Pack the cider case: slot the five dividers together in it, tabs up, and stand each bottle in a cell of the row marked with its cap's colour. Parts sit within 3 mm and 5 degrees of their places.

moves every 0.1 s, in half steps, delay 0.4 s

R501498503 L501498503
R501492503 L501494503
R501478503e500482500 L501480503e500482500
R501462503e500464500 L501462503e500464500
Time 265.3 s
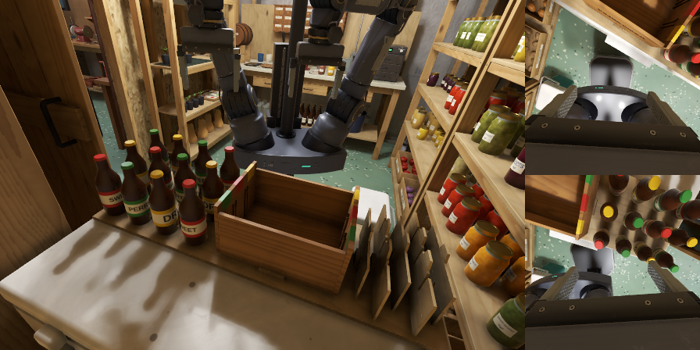C532 R470537406500600500400500497110e452485482 L536542422500600500400500496110e597483470

R501452503e500454500 L501450503e500454500
R502454504e500456500 L502452504e500456500
R503460502e500456500 L501460503e500456500
R502476501e500468500 L502476501e500468500
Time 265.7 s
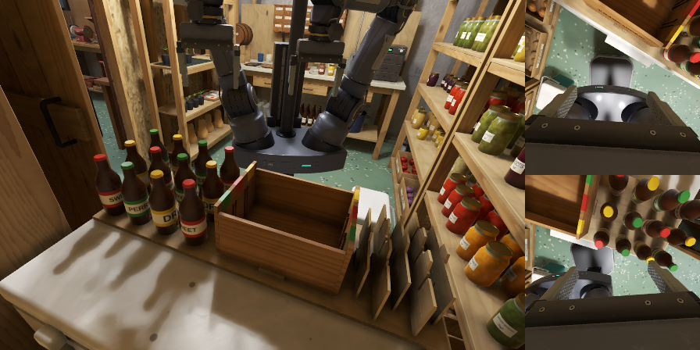C532 R469534406500600500400500497110e452484482 L536540422500600500400500496110e597482470

R501490503
hold
hold
hold
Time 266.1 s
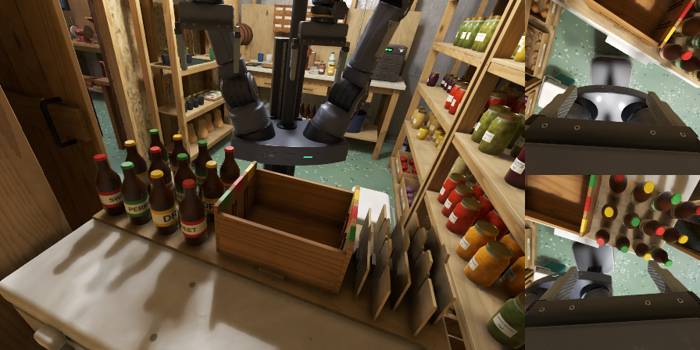C532 R470526406500600500400500497110e452475482 L536531422500600500400500496110e597473470

hold
B501504495
B503513483
B506525467
B510537451
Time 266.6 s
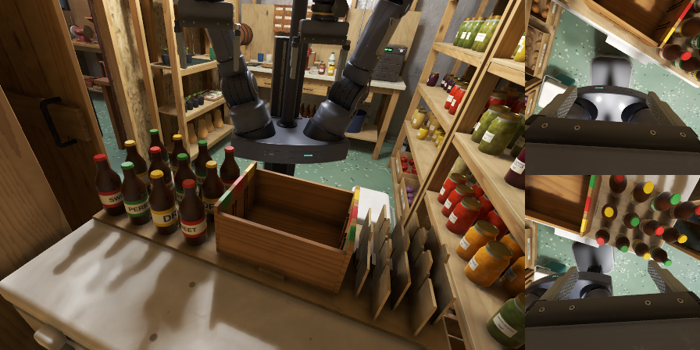C532 R470525406500600500400500497110e452473482 L536531422500600500400500496110e597471470

B512545439
B515552429
B516554426
B515553429
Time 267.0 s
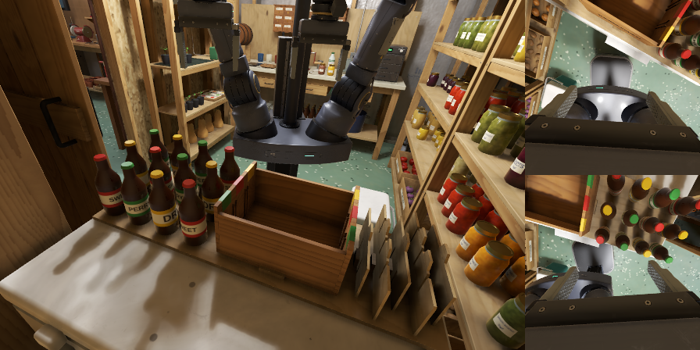C532 R469526408500600500400500501110e457473485 L536530421500600500400500501110e601471466

B513548437
B511540447
B508530460
B504516478
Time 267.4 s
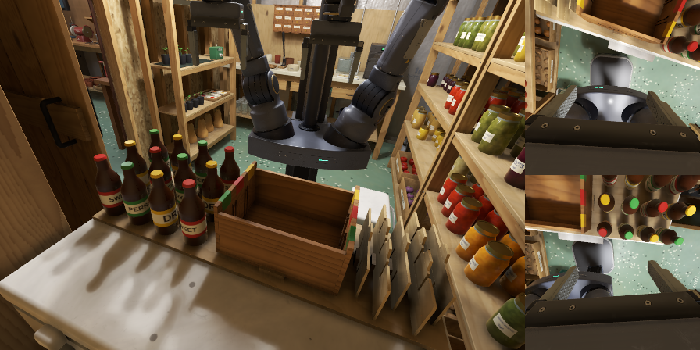C532 R474525416500600500402500520110e475473493 L542530416500600500402500520110e613471448

hold
hold
hold
hold
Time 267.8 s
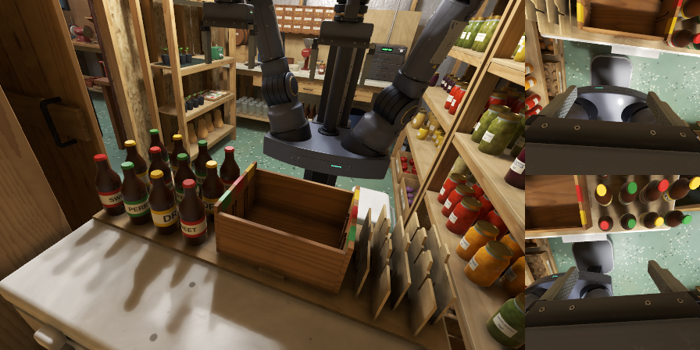C532 R480525420500600500406500535110e492473498 L547531410500600500406500535110e621471432

hold
R497514501497498501460 L509510492500500500460
R490536501492496502460 L516524479500500500460
R481564496481490505460 L529546457500500500460
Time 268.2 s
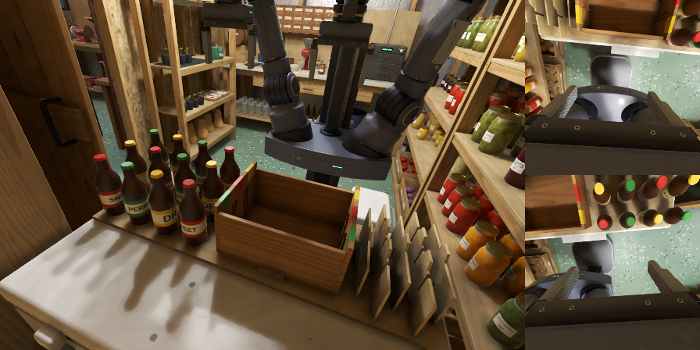C532 R479525422500600500407500536110e494473498 L546530410500600500407500536110e622471430

R476584493473484508500 L541562440
R472594493469480510460 L547574430500500500460
R472592493469480510468 L548576428499500502460
R478572494477486508500 L546576427499500502460
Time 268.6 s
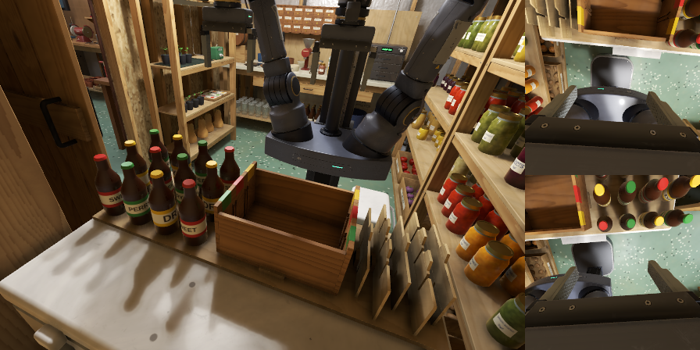C532 R478529421500600498406500535110e494473499 L548533408500600500407500536110e622471430

R486552497485492506500 L547576425500500500468
R494526499 L547578425500500500500
L550578425
R501498503497500501500 L549574426
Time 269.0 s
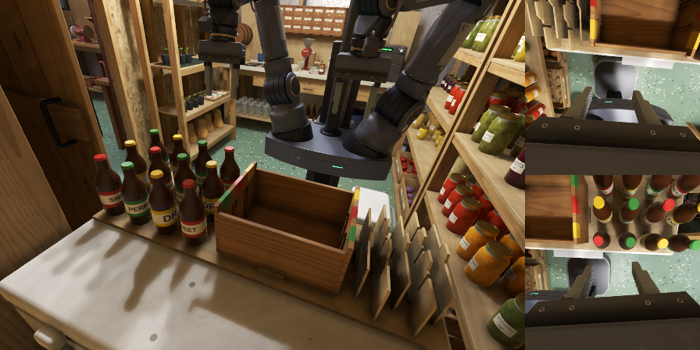C532 R473547419496598478403501523052e498473505 L556547394500600501407500536056e625472428

L549576426
L545574429
L544572431
L535556446
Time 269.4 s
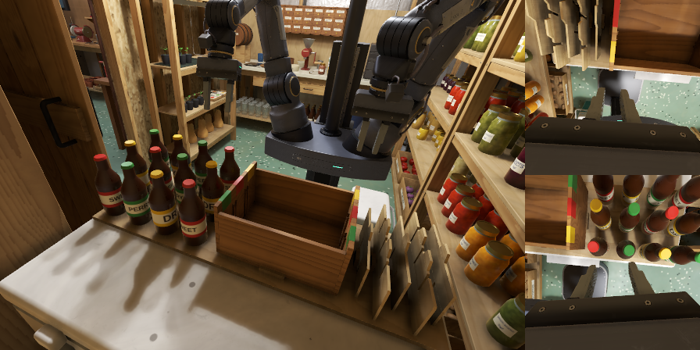C532 R471554419495596472402500519049e499473505 L565563379500600501407499536024e623474422

L523534467
L511514485
L505504496
hold
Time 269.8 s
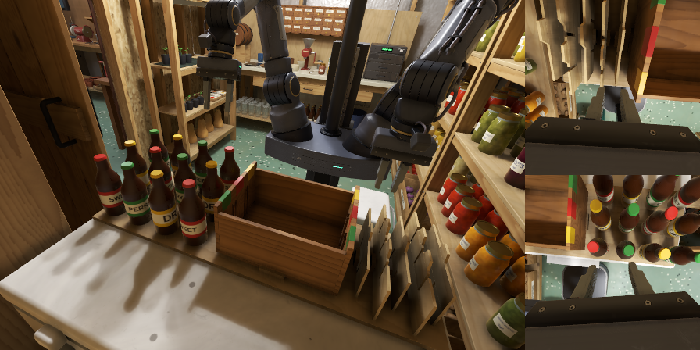C532 R470554419494596471402500519049e499473506 L575579363500600501407499536024e619478411

hold
hold
hold
L501496503
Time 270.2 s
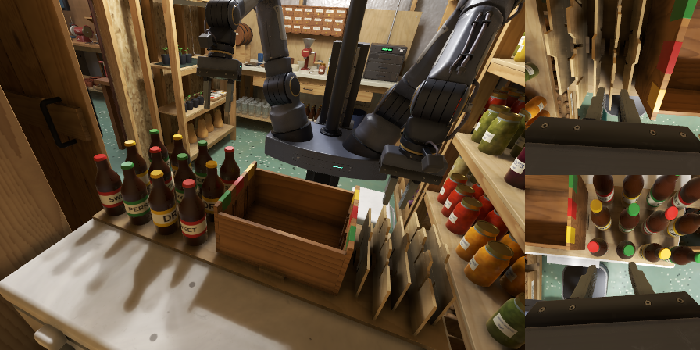C532 R470554419494596471402500519049e499473506 L578584359500600501407499536024e619480408

hold
hold
L501500503
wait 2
L498506495
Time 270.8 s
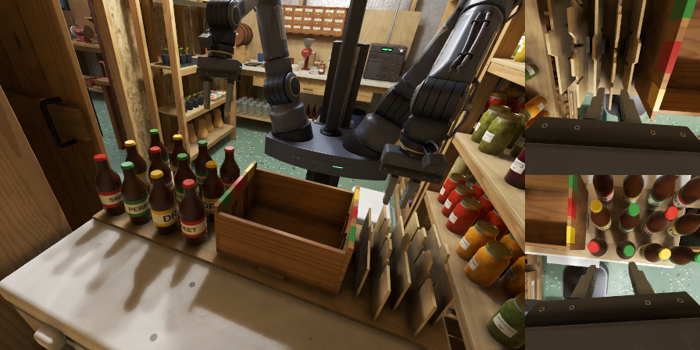C532 R470554419494596471402500519049e499473506 L578584359500600500407499536024e619480408

L493516487
L489532478
L490546476
L495552484
L498552495
L501540503
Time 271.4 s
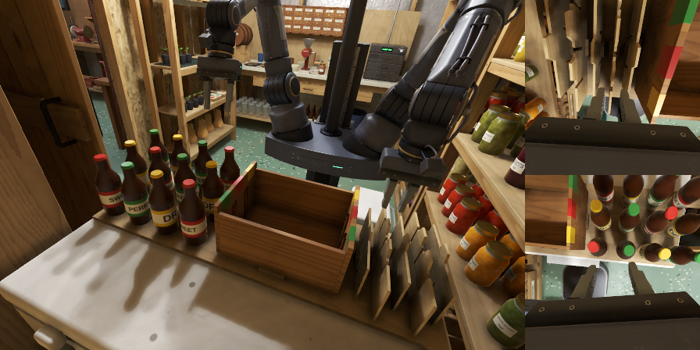C532 R470554419494596471402500519049e499473506 L577586357500600500407499536024e618481406

L501528503
L502512501
L502504501
hold
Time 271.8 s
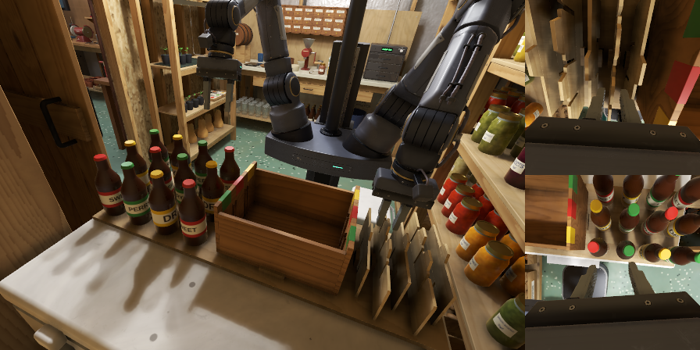C532 R470554419494596471402500519049e499473506 L576596354500600501407500536024e613485399

L502498501499500502477
hold
hold
hold
R501498503
